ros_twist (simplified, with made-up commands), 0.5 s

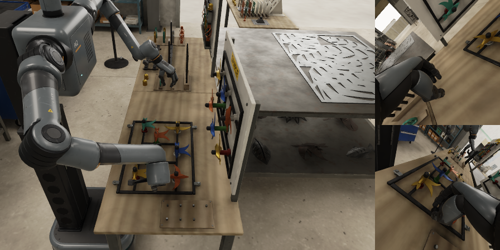R 395 -261 56, -1 4 -100, -7 100 4, 9, tips 16 31 123, 25 59 125, 6 55 124, -13 40 59. L 414 400 135, 1 1 -100, -99 17 0, 26, tips 16 -26 124, 25 -68 125, 6 -68 124, -13 -40 66. Base. Camera 485 -966 913, 3 79 -62, 100 -1 4

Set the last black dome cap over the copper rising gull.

right_twist: {linear: {x: -0.016, y: 0.212, z: 0.073}, angular: {x: -0.02, y: 0.00, z: -0.42}}
right_gripper: {position: 0.000}
right_thumb: {thumb_x: 0.000, thumb_y: 0.000, thumb_z: 0.000}
right_index: {index_x: 0.000, index_y: 0.000, index_z: 0.000}
right_middle: {middle_x: 0.000, middle_y: 0.002, middle_z: 0.002}
right_ring: {ring_x: 0.000, ring_y: 0.002, ring_z: -0.003}
left_twist: {linear: {x: 0.000, y: 0.000, z: 0.000}, angular: {x: 0.00, y: 0.00, z: 0.00}}
left_gripper: {position: 0.026}
left_thumb: {thumb_x: 0.000, thumb_y: 0.000, thumb_z: 0.000}
left_index: {index_x: 0.000, index_y: 0.000, index_z: 0.000}
left_middle: {middle_x: 0.000, middle_y: 0.000, middle_z: 0.000}
left_ring: {ring_x: 0.000, ring_y: 0.000, ring_z: 0.000}
cmd_vel: {linear: {x: 0.000, y: 0.000}, angular: {z: 0.000}}
